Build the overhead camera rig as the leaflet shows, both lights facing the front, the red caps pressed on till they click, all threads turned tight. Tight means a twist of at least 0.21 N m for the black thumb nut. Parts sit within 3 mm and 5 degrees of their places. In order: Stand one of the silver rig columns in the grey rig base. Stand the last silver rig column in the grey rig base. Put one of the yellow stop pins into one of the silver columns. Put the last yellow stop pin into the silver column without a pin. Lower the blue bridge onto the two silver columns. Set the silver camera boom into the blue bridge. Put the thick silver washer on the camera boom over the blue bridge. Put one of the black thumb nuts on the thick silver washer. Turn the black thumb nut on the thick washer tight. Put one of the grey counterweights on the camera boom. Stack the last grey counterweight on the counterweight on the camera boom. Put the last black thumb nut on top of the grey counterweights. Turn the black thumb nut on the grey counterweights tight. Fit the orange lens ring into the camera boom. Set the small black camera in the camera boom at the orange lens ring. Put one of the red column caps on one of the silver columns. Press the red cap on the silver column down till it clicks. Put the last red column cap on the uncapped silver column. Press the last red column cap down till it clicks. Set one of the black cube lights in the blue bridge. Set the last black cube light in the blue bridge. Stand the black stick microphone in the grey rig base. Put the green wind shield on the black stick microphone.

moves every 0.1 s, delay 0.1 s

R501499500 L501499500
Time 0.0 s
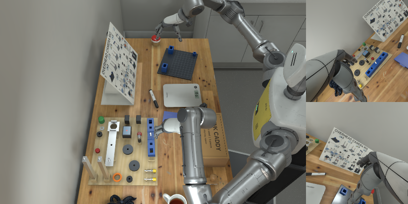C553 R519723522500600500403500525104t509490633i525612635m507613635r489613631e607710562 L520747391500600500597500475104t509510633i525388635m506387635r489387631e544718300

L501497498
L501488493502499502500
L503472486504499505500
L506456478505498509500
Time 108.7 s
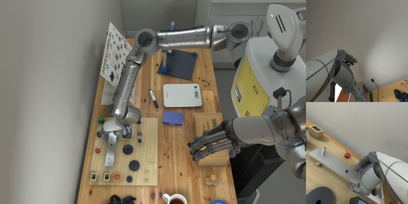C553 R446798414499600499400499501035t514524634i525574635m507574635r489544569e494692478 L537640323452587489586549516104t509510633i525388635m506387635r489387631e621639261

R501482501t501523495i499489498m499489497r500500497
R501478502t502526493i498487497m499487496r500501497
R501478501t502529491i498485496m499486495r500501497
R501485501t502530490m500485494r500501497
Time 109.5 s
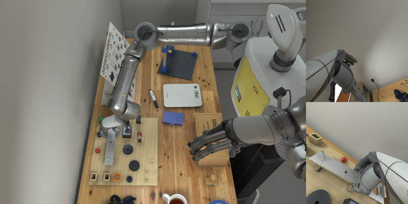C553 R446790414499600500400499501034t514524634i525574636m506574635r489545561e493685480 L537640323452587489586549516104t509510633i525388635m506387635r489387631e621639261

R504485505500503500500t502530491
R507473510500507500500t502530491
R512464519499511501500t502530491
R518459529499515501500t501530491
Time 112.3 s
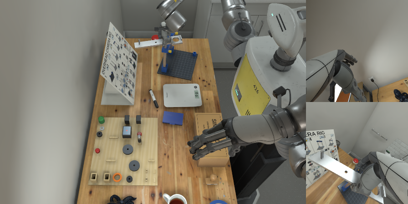C553 R513729528490599501486498599034t514524634i526574635m507574635r489546560e579645556 L537640324452587489586549516104t509510633i525388635m506387635r489387631e620639260

R531500547500516501500t499530491
R530506547500516501500t499530491
R526516542500515501500t499530491e524501497
R522525534500515501500t499530491e509502499
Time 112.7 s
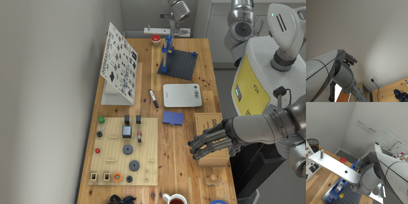C553 R525730548489599502510499600034t514524634i526574635m507574635r489546560e600646555 L537640324452587489586549516104t509510633i525388635m506387635r489387631e621639260

R514527521500511501500t499530491e497502501
R507523509500506500500t499530491
R503512501t499530491
Rt499530491
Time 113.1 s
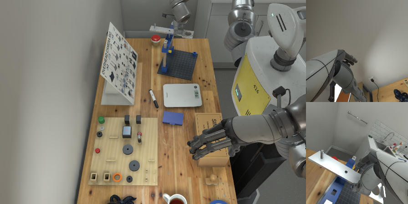C553 R531742559489599503526500597034t514524634i526574635m507574635r489546560e600647556 L537640324452587489586549516104t509510633i525388635m506387635r489387631e621639260

Rt499530491
Rt499530491
Rt499530491
Rt499530491
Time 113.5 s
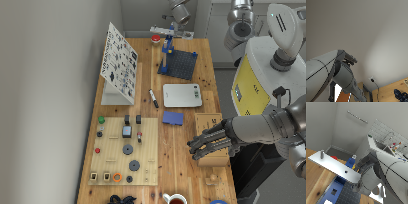C553 R532743559489599503526500597034t514524634i526574635m507574635r489546560e599647556 L537640324452587489586549516104t509510633i525388635m506387635r489387631e621639260

R500498499t499530491
R500498498t499530491
Rt499530491
Rt499530491
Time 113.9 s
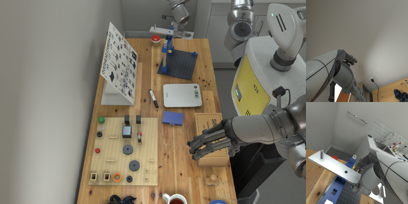C553 R531743559489599503526500597034t514524634i526574635m507574635r489546560e599647556 L537640324452587489586549516104t509510633i525388635m506387635r489387631e621639260

Rt499530491
Rt499530491
R501499499t499530491
R501501499t499530491
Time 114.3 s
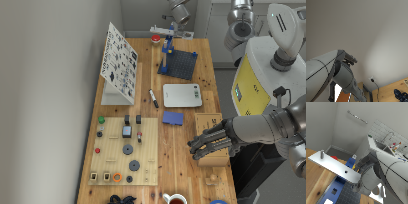C553 R531743558489599503526500597034t514524634i526574635m507574635r489546560e599647556 L537640324452587489586549516104t509510633i525388635m506387635r489387631e621639260

R501503499t499530491
R502504499t499530491
R502504499t499530491
R502503499t498530491
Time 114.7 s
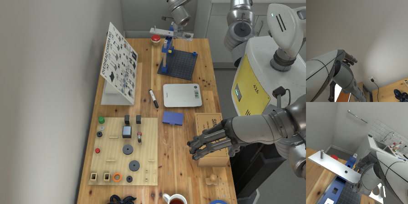C553 R531745558489599503526500597034t514524634i526574635m507574635r489546560e597647556 L537640324452587489586549516104t509510633i525388635m506387635r489387631e621639260

R501503499t498530491
R501503499t498530491
R501504499t498530491
R502504499t498530491
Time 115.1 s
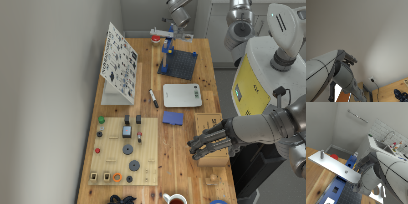C553 R531747558489599503526500597034t514524634i526574635m507574635r489546560e595646556 L537640324452587489586549516104t509510633i525388635m506387635r489387631e621639260

R503503499t498530491
R502503499t498530491
R502503499t498530491
R502504499t498530491
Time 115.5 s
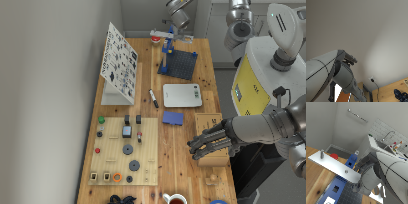C553 R532749558489599503526500597034t514524634i526574635m507574635r489546560e594646556 L537640324452587489586549516104t509510633i525388635m506387635r489387631e621639260

Rt498530491
R502500499t498530491
Rt498530491
Rt498530491
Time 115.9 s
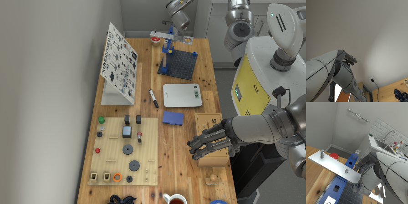C553 R532751558489599503526500597034t514524634i526574635m507574635r489546560e592647556 L537640324452587489586549516104t509510633i525388635m506387635r489387631e621639260

Rt498530491
Rt498530491
Rt498530491
Rt498530491
Rt498530491
Rt498530491m500487496
Rt498530491
Rt498530491
Rt498530491
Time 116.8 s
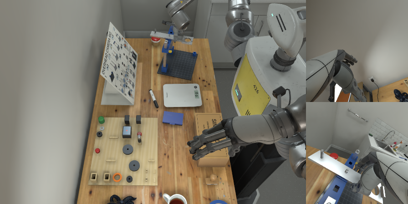C553 R532751558489599503526500597034t514524634i526574635m508574635r489546560e592647556 L537640324452587489586549516104t509510633i525388635m506387635r489387631e621639260

R502498499500501501500t498530491
Rt498530491
Rt498530491
R501498499501501500500t498530491
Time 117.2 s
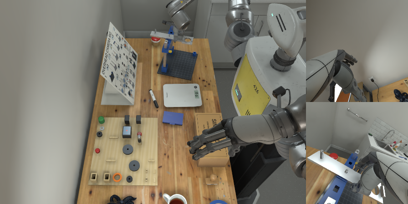C553 R532751558488599503527500596034t514524634i526574635m508574635r489546560e592647556 L537640324452587489586549516104t509510633i525388635m506387635r489387631e621639260

Rt498530491
R501498499500500500500t498530491
Rt498530491
Rt498530491
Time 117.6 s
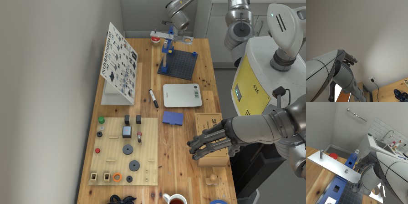C553 R532751558489599504527499596034t514524634i526574635m508574635r489546560e592647556 L537640324452587489586549516104t509510633i525388635m506387635r489387631e621639260

R502499499t498523494i498489497m499490497
Rt499508498i499496499m500496499
Rt500499500i500501500m500501500
hold
Ri500501500m500501500
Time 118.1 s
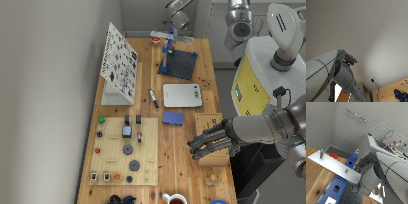C553 R532751558489599504527499596036t514522634i526575635m508575635r489546560e592647556 L537640324452587489586549516104t509510633i525388635m506387635r489387631e621639260

Rt500500499i500501500m500501500
Rt500498500i500503500m500503500
Rt499495500i500507500m500508500r500499503
Rm499507500r500498506
Rt500498500m499504500r500497507
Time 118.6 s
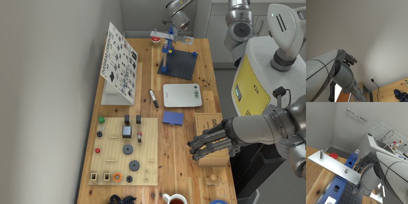C553 R532751558488599504527500596046t513519634i526581635m508581636r489546562e592647556 L537640324452587489586549516104t509510633i525388635m506387635r489387631e621639260

R501498500r500498507
R501492500t500501500r500499505
R501485500
R501480499r500500502e516501499
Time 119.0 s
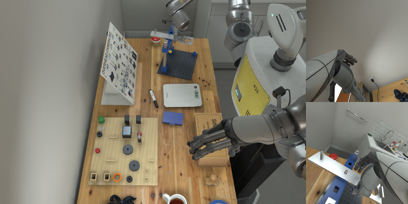C553 R532749558489599504527499596050t513518634i526583635m507584636r489543570e593646556 L537640324452587489586549516104t509510633i525388635m506387635r489387631e621639260

R501478499e517502499
R500479500
R501483500
R500490500
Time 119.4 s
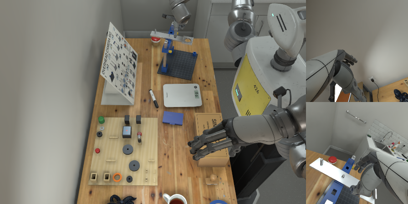C553 R532740558488599504527500596049t513518634i526583635m507584636r489543571e600647556 L537640324452587489586549516104t509510633i525388635m506387635r489387631e620639260

hold
hold
hold
R502499499
Rt500497501i499504501m499495498
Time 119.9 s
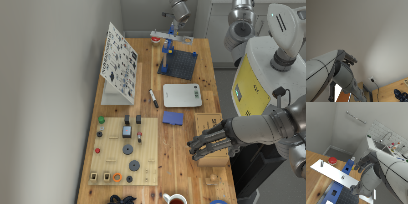C553 R531739558489599504527499596049t513518634i526583635m507584636r489543571e601646555 L537640324452587489586549516104t509510633i525388635m506387635r489387631e620639260

Rt498489502i496514502m498478486
Rt497481501i494519501m499469469
Rt496477498i494523498m501471454
Rt497482497i494516497m502485461
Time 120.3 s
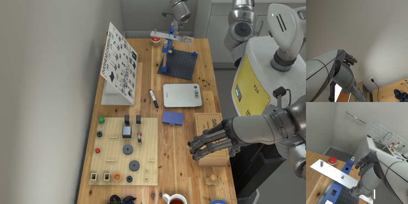C553 R532739558488599504527499596056t511507636i523596637m505562621r489543571e601646555 L537640324452587489586549516104t509510633i525388635m506387635r489387631e620639260

Rm501495480
Rm500498493
Rt500499500m500500496
R501498499t501505501i500498501
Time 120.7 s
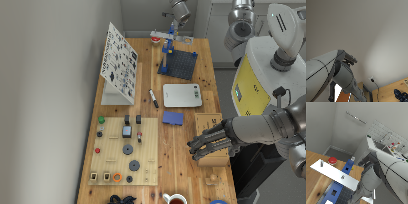C553 R532739558489599504527499596073t509490633i517612634m507547584r489543571e601646555 L537640324452587489586549516104t509510633i525388635m506387635r489387631e620639260

R496492493500496500500t501509501i499495501
R488486484500492500500t502511501i500492501
R479486473500487499500t502511500i500491500
R472489464500484499500t502510499i500490500
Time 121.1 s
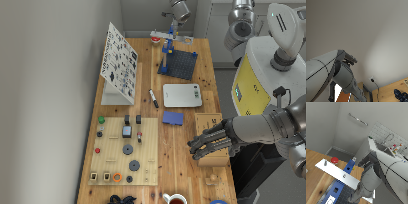C553 R529736555488599503522499598063t510498634i516607635m507547580r489543571e600646555 L537640324452587489586549516104t509510633i525388635m506387635r489387631e620639260

R468493459500483499500t502510495i500490499
R466496458499482499500t503510492i500490495
R466498458499482499500t503510490i500489492
R467499458500482500500t502510493i500490490
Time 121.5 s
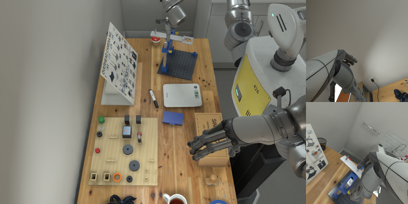C553 R516733538490600500497499600042t513512630i516593634m507547580r489543571e586646556 L537640323452587489586549516104t509510633i525388635m506387635r489387631e620639260

R468501458500482500500t502510496i500490493
R468503458500483500500t501506499i500494498
R467504458500483499500t499501502m500500499r500501499
R467504458500482499500t498492503i500498499m500500501r500501500e453499485
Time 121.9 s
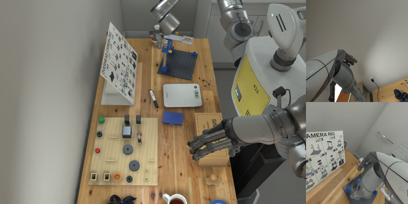C553 R501733520491600498472499596024t515524623i516580624m507547580r489543571e566646554 L537640324452587488586549516104t509510633i525388635m506387635r489387631e620639260

R467505459499482500500t499495499i500500498m500500501 Le500501499
R467506459500482500500t500500498i500499499m500500501r500500501
R468508459500482500500t501504497i500498500
R468509459500482500500t501504499
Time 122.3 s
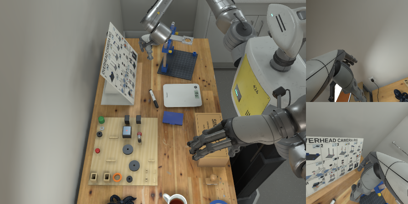C553 R487736503494600497448499585029t514519623i517579623m507547581r489544571e546646546 L537640323452587489586549516104t509510633i525388635m506387635r489387631e621639261

R468509459500482500500t500503500
R468510460500482500500t500502500i500497499m500500499
R468512460500483500500t501509498i502490497m500500497r500500498 Le496502499
R468514461500483500500t500501500i500501500m500500499r500499500
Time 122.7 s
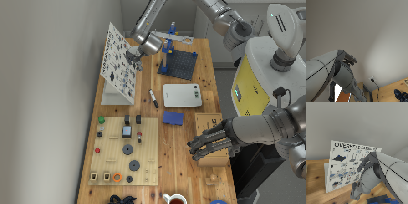C553 R472741485496600496427500568023t515523622i517577624m507547581r489544571e529649536 L537640323452587489586549516104t509510633i525388635m506387635r489387631e621639261

R468515461500482500500t500501500i499503501m500500501e469509472
R468516461500482501500r500500501e471509472
R469518461500482501500t500499500
R470520462500482500500
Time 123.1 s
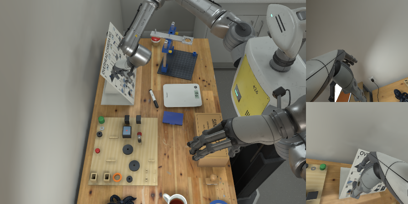C553 R458747467499600497412500547020t516525622i517576624m507547580r489543571e516653524 L537640323452587489586549516104t509510633i525388635m506387635r489387631e621639261

R470522464500483501500
R470525465500483501500
R472528467500482501500
R474531468500482501500
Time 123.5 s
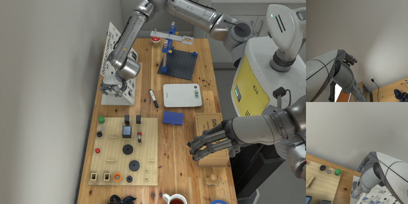C553 R445757451500600498403501523021t515525622i517577624m507547580r489543571e505660512 L537640323452587489586549516104t509510633i525388635m506387635r489387631e621639261

R476536472500482501500
R478540475500482501500
R482544480500483501500
R486546485500484502500
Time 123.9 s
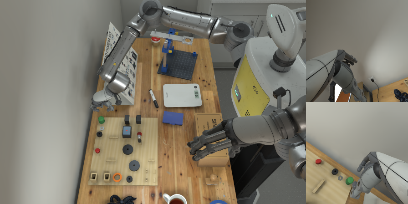C553 R435773437501600499400501496021t515525622i517577624m507547580r489543571e498672500 L537640323452587489586549516104t509510633i525388635m506387635r489387631e621639261

R492540492499486502500
R496530498499490501500
R499515502499495501500
hold
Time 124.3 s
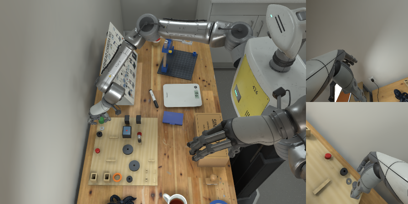C553 R430789432501600500403501475021t515525622i517577624m507547580r489543571e496684492 L537640323452587489586549516104t509510633i525388635m506387635r489387631e621639261

R501499502
hold
R501500501
hold
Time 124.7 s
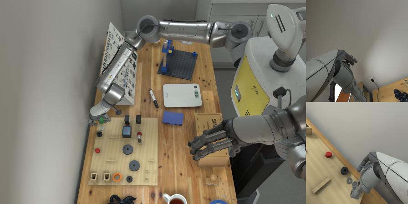C553 R430790432500600499403500474021t515525622i517577624m507547580r489543571e496685492 L537640323452587489586549516104t509510633i525388635m506387635r489387631e621639261

R501500502
R502500503
hold
hold
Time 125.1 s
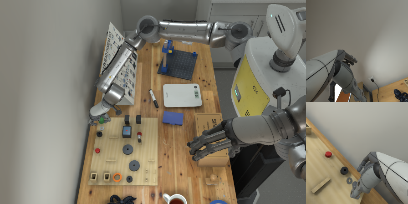C553 R430791432500600499403500474021t515525622i517577624m507547580r489543571e496685493 L537640323452587489586549516104t509510633i525388635m506387635r489387631e621639261

hold
R501508500
R501517499501499500500
R501520499
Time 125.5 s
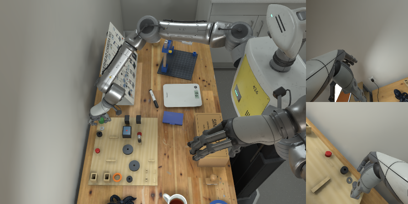C553 R430792433500600499403500474021t515525622i517577624m507547580r489543571e496686492 L537640323452587489586549516104t509510633i525388635m506387635r489387631e621639261

R500517500e500512490
R501514501e499511490
R501510501
R502506500
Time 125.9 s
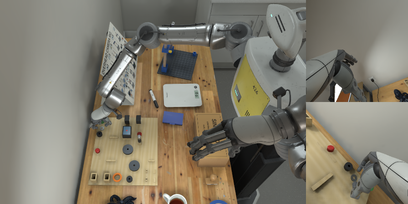C553 R430800432501600500404501473021t515525622i517577624m507547580r489543571e496691488 L537640323452587489586549516104t509510633i525388635m506387635r489387631e620639260

R501503501
hold
hold
hold
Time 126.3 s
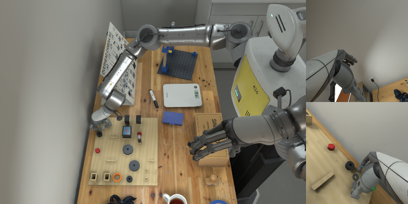C553 R430802432500600500404500473021t515525622i517576623m507547580r489543571e496693487 L537640323452587489586549516104t509510633i525388635m506387635r489387631e620639260

Rt500503500i500497500
Rt501505500i501495500
hold
Rt501505500i501495500
Rt500504500i500495500
Rt501504500
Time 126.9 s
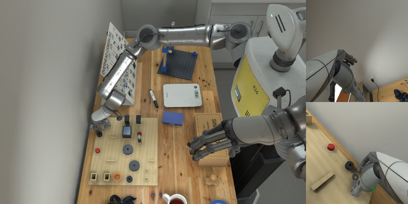C553 R429802432500600500404500473014t516530622i518572623m507547580r489543571e496693487 L537640323452587489586549516104t509510633i525388635m506387635r489387631e620639260

Rt500504500i500495500
R502500501t501504500i501495500
Rt501504500
Rt501504500i501495500
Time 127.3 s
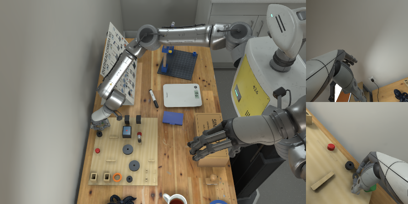C553 R429802432500600500404500473007t517535622i518568624m507547580r489543571e496693488 L537640323452587489586549516104t509510633i525388635m506387635r489387631e620639260

Rt500502499i500498499
Rt500504499i500495498m500500498r500500498
Rt500504498m500500496r500500497
Rr500500497
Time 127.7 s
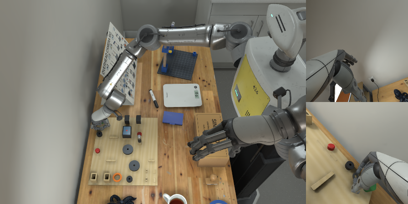C553 R430802432500600500404500473006t517535622i518567624m507547579r489544570e496693488 L537640323452587489586549516104t509510633i525388635m506387635r489387631e620639260

Rm500500497r500500497
Rm500500497
Rr500501498
hold
hold
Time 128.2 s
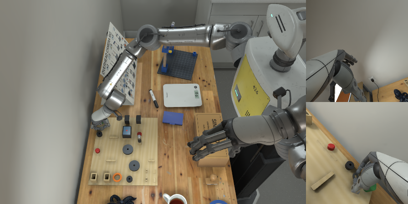C553 R430802432500600500404500473006t517535622i518567623m507547574r489544566e496693488 L537640323452587489586549516104t509510633i525388635m506387635r489387631e620639260

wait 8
R502496501
R502491501
R501487501t500506498i501495498r500500499
R501487501
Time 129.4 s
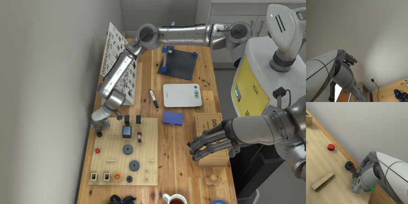C553 R430801432500600500404500473006t517535622i518567624m507547574r489545566e496692488 L537640323452587489586549516104t509510633i525388635m506387635r489387631e620639260

R502491500t500507498i501493497m500500498r500500498
Rt500508498i501492497r500501498
Rt501509497m500501497r500501498
Rt501510497i502491496r500501498
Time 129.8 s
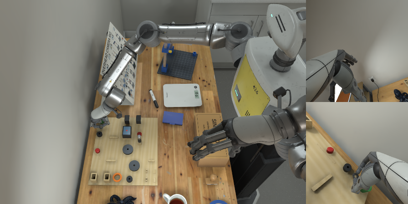C553 R430797432500600500404500473005t517535622i518567624m507547573r489545564e496689489 L537640323452587489586549516104t509510633i525388635m506387635r489387631e620639260

R502497501500501500500t501510496i502489495m500501498
R502487502500504500500t501511497i502488495m500500498r500501498
R503474503500508500500t501511497m500500498
R506460506500512500500t501511497m500500498r500501498
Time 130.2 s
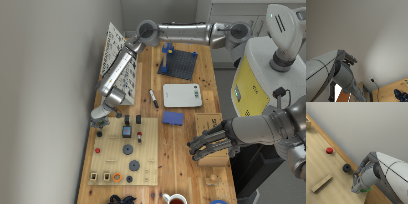C553 R430795432500600500403501476006t517536622i518567624m507548570r489546562e496688490 L537640323452587489586549516104t509510633i525388635m506387635r489387631e620639260

R509451509500515500500t501511496
R511448513500516500500t501511496
R514449518501517499500t501511496
R517452522501517499500t501511496
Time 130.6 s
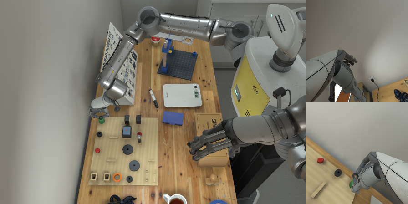C553 R433777436499600500400499496006t517536623i518567624m507548568r489547560e497675497 L537640323452587489586549516104t509510633i525388635m506387635r489387631e620639260

R519456526501516499500t501511496
R522459531501516499500t501511496
R525463534501517499500t501511496
R527466536500517499500t501511495
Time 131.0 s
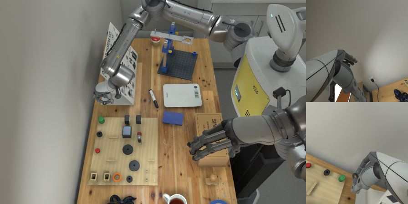C553 R440758447499600500402499520005t517536623i518567624m507548568r489547560e502662507 L537640323452587489586549516104t509510633i525388635m506387635r489387631e620639260

R528470537500517498500t501511495
R529473539501517498500t501511496
R530476540501517499500t501511496e522482523
R531479542501517499500t501511496e524484524
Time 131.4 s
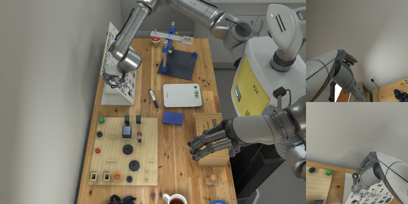C553 R451745462500600500410500543005t517536622i518567624m507548568r489547560e511653519 L537640323452587489586549516104t509510633i525388635m506387635r489387631e620639260

R532481542501517498500t501511496e526487525
R532483543501517498500t501511496e528490526
R532486543501517499500t501511496e529492525
R533488544501517499500t500511496
